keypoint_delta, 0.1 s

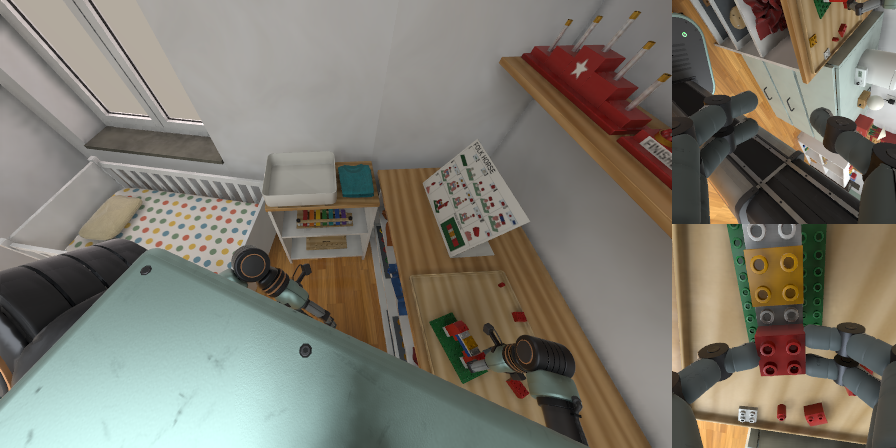R 427 772 19, 0 100 0, 94 0 33, 26, tips 0 -23 129, 12 19 130, -12 20 130. L -31 596 97, 63 68 -37, 62 -73 -30, 39, tips 0 29 146, 12 -28 147, -12 -28 147. Base. Camera 868, 0 84 54, 100 0 0

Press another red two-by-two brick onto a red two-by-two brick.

R500505499514501505486501495t500516493i500487494m500487494 L500500500497503502503497499t500500500i500500499m500500499 B500500500
